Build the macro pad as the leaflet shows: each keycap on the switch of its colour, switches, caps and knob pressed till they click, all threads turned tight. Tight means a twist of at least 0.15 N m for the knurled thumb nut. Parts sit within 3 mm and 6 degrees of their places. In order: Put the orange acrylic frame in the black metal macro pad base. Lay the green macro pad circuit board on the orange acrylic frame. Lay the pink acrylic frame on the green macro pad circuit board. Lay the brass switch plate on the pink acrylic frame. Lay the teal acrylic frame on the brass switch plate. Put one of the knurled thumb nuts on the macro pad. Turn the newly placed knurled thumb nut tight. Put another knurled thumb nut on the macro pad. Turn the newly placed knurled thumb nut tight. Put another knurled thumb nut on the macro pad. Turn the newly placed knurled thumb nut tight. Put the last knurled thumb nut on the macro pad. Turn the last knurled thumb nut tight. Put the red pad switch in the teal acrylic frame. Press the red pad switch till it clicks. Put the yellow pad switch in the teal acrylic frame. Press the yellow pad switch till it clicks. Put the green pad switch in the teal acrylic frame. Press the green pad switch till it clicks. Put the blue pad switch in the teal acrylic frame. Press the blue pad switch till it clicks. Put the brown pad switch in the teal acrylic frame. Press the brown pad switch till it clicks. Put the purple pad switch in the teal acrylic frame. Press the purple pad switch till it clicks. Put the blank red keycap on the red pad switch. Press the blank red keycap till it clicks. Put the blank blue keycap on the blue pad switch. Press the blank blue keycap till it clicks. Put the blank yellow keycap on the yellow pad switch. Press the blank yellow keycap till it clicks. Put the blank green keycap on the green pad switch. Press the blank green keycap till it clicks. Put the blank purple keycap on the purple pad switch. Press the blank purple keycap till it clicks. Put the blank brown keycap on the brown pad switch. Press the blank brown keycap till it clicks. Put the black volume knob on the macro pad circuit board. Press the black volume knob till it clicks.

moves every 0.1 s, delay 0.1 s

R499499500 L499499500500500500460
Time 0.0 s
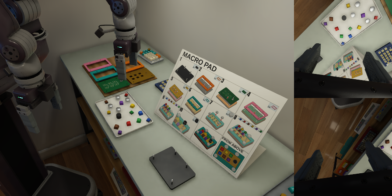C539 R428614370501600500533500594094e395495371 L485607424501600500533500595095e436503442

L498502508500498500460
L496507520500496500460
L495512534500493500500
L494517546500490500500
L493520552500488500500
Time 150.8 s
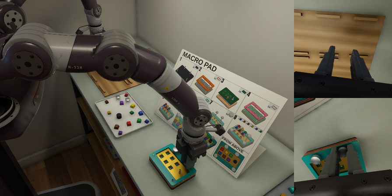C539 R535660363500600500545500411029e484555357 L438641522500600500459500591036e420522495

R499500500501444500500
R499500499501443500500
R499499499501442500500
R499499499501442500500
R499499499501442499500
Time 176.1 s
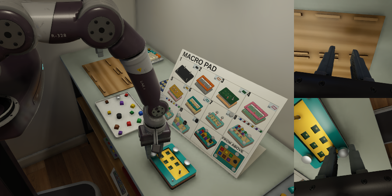C539 R507660372500600500409500459028e477540364 L438641522500600500459500591036e419522494

R499499499500442500500
R499499499501442500500
R499499499501446500500
R500499499501467499500
R500499499500489499500
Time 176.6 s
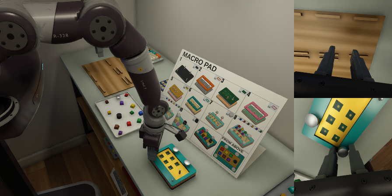C539 R507660372500600500488500401028e478539365 L438641522500600500459500591036e419522494

R499499499500498500500
hold
hold
R500500499500525500489
R500500499500549500500
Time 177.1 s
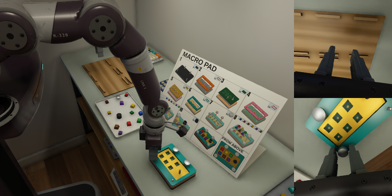C539 R507659372500600500488500401028e478540365 L438641522500600500459500591036e419522494

R500499499499558500500
R500499499499558500500
R500499499499558500500
R500499499499558500500
R500499499499559500500
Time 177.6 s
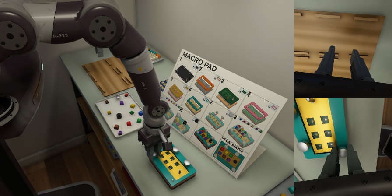C539 R507660372500600500407500463021e478540365 L438641522500600500459500591036e419522494

R500499499499558500500
R500499499499558500500
R500499499499558499500
R500499499500558499500
R500499499500558499500
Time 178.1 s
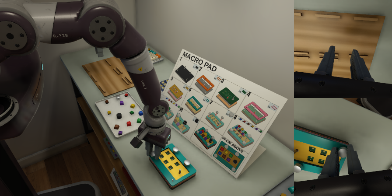C539 R507660372500600500425500566021e477540365 L438641522500600500459500591036e419522494

R500499499500558500500
R500500499499558500500
R500500499499558500500
R500500499500558499500
R500499499500558499500
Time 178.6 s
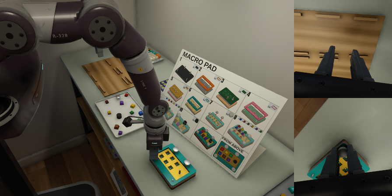C539 R507660372500600500524500597021e477540365 L438641522500600500459500591036e419522494

R500499499499559500500
R500499499499558500500
R500499499499558499500
R500499499500558499500
R500499499500557499500
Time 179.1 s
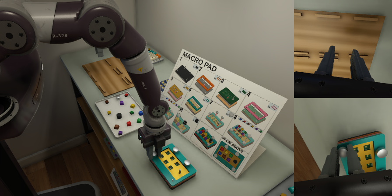C539 R507660372500600500597500523021e477540365 L438641522500600500459500591036e419522494

R500499499500558500500
R500499499499558500500
R500499499499558500500
R500499499499554499500
R500499499499533499500
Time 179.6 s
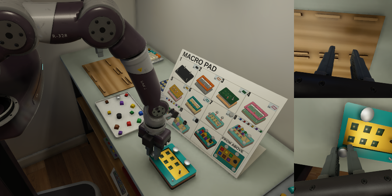C539 R507660372499600500565501424021e477540364 L438641522500600500459500591036e419522494

R500499499500512499500
hold
R500499499500500500500
hold
hold
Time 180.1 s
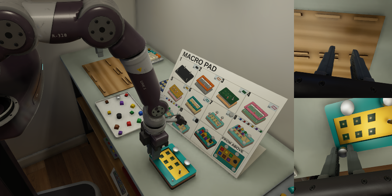C539 R507660372500600500549500413021e477540365 L438641522500600500459500591036e419522494

R500499499501475500510
R500499499501451500507
R499500499501443500500
R499500499501442500500
R499500499501441500500
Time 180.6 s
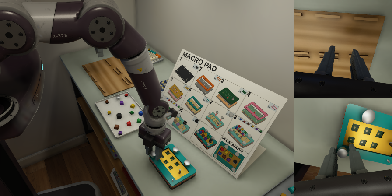C539 R508660372500600500593500463028e477540364 L438641522500600500459500591036e419522494

R498499499501442500500
R498499499501442500500
R499499499500442500500
R499500499500443500500
R499500499501442500500
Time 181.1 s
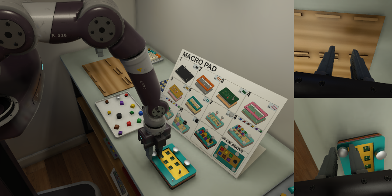C539 R507660372500600500575500566028e477540365 L438641522500600500459500591036e419522494

R499499499501442500500
R499499499501442500500
R499499499501442500500
R500499499500442500500
R500499499500442500500
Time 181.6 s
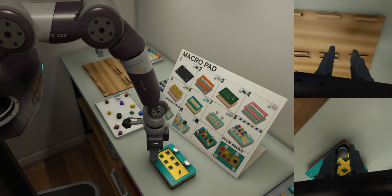C539 R507660372500600500476500597028e477540364 L438641522500600500459500591036e419522494

R499500499501442500500
R499500499501442500500
R499499499500443500500e504499502 Le501501499
R499499499500442500500
R499499499501442500500
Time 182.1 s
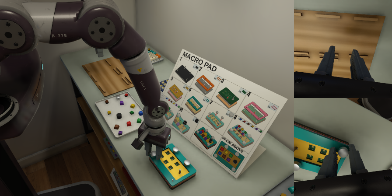C539 R507660372500600500403500523028e478540365 L438641522500600500459500591036e419522494

R500499499501442500500
R500499499501443500500
R499500499501442500500
R499500499501442500500
R499499499501442499500
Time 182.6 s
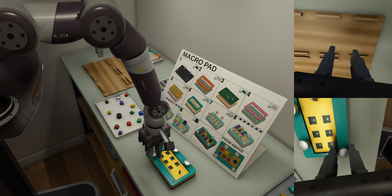C539 R507660372499600500435500424028e478540364 L438641522500600500459500591036e419522494

R499499499501446499500
R499499499500467500500
R500499499500488500500
hold
hold
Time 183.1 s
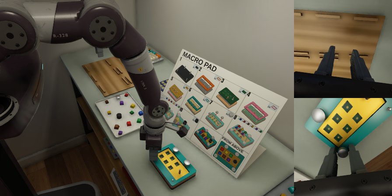C539 R507660372500600500493500400028e478540365 L438641522500600500459500591036e419522494

R499499499500525500489
R498499499499549500500
R498499499499557500500
R498500499499558500500
R499500500500559500500
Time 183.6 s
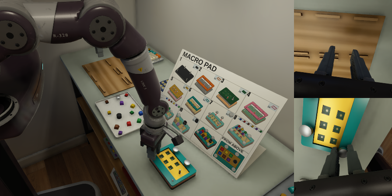C539 R507660371500600500431500427021e477540365 L438641522500600500459500591036e419522494

R499499500500558500500
R499500500499558500500
R499500500499558500500
R499499500500558500500
R499499500500558500500
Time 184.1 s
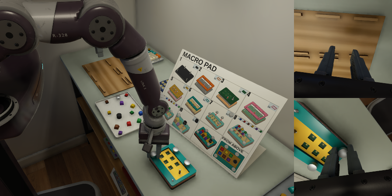C539 R507660371500600500404500528021e477540365 L438641522500600500459500591036e419522494

R500499500500559500500
R500499500500558500500
R500499500499557499500
R500499499499558500500
R500500499500558500500
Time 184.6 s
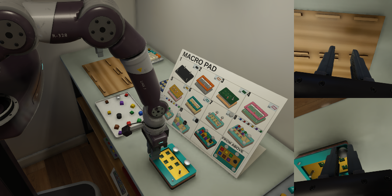C539 R507660372500600499481501598021e477540365 L438641522500600500459500591036e419522494

R500500499500558499500
R500500499499558499500
R500500499499558500500
R500500499500558500500
R500499499500558499500
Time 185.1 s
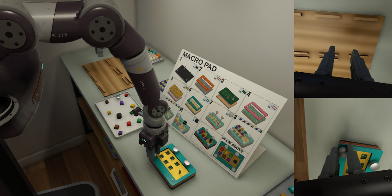C539 R507660372500600500578500562021e477540365 L438641522500600500459500591036e419522494

R500499498499558499500
R500499498499557500500
R499499498499558500500
R499499498499558500500
R499499498499558499500
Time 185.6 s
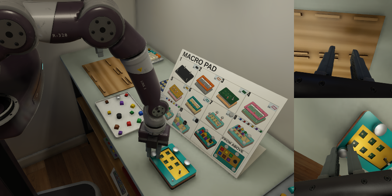C539 R507660372500600500591500459021e477540365 L438642522500600500459500591036e419522494

R499499498499554499500
R499499499500534500500
hold
R499499499500502500500
hold
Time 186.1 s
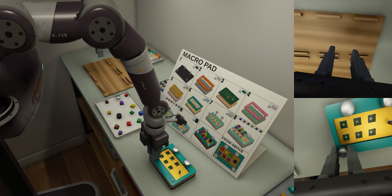C539 R507660372500600500549500413021e477540365 L438641522500600500459500591036e419522494

hold
R499499499500475500510
R499499499500451500507
R499499499501443500500
R499500499501443500500
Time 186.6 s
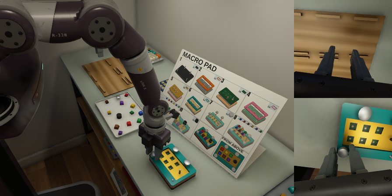C539 R507660372500600500589500454028e477540365 L438641522500600500459500591036e419522494

R499500499501442500500
R499499499501442500500
R499499499500442500500
R499499499500443500500
R500499499501442500500
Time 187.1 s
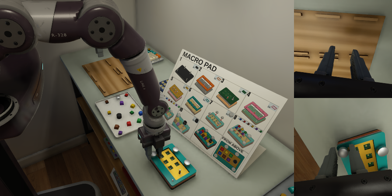C539 R507660372500600500582500557028e477540365 L438641522500600500459500591036e419522494

R500499499501442500500
R499500499501442500500
R499500499500442500500
R499499499500442500500
R499499499500442501500
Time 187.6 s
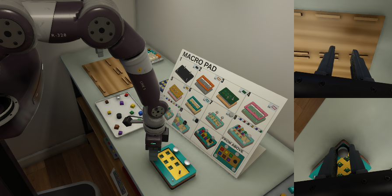C539 R507660372500600500486500599028e477540365 L438641522500600500459500591036e419522494

R499499499501442501500
R499499499501442500500
R500499499501443499500
R499500499500442500500e504499501 Le501501499
R499500499500442500500
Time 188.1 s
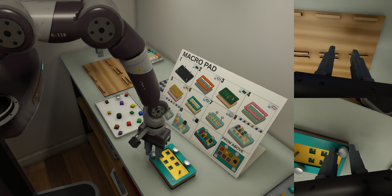C539 R507660372500600500406500533028e477540365 L438642522500600500459500591036e419522494

R499499499501442500500
R500499499501442500500
R500499499501442500500
R499500499501442500500
R499499499500442500500
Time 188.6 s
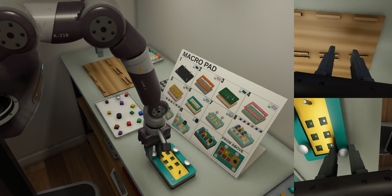C539 R507660372500600500427500431028e478540365 L438641522500600500459500591036e419522494

R499499499500442500500
R499499499501446500500
R499500499501467500500
hold
hold
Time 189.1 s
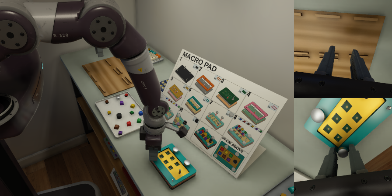C539 R507660372500600500492500400028e478540365 L438641522500600500459500591036e419522494

R499499499500500500500
hold
R499499499500504500489
R499499499500524499500
R500499499500546499500
R500499499500556500500
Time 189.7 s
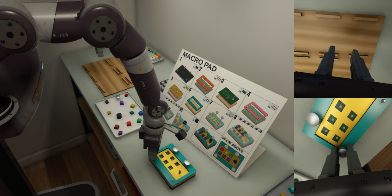C539 R507660372500600500458500409021e478540365 L438641522500600500459500591036e419522494

R499499499500558500500
R499499499499558500500
R499499499499558500500
R499499499500558500500
R499499499500558500500
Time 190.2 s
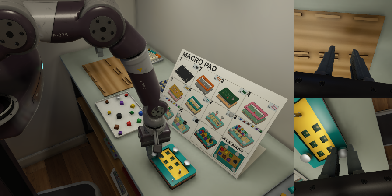C539 R507660372500600500400500496021e477540365 L438641522500600500459500591036e419522494

R499499499500558500500
R499499499499558500500
R499499499499558500500
R499499499500558500500
R499499499500558500500
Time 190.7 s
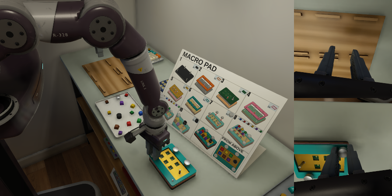C539 R507660372500600500450500587021e477540365 L438641522500600500459500591036e419522494

R499499499500558500500
R499499499500558500500
R499499499499558500500
R499499499499558500500
R499499499500558500500
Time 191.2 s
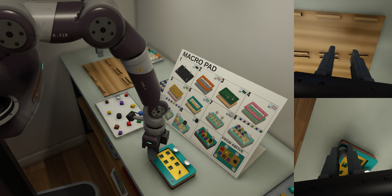C539 R507660372500600500554500584021e477540365 L438641522500600500459500591036e419522494

R499499499500558500500
R499499499499558500500
R499499499499558500500
R499499499499558500500
R499499499499558500500
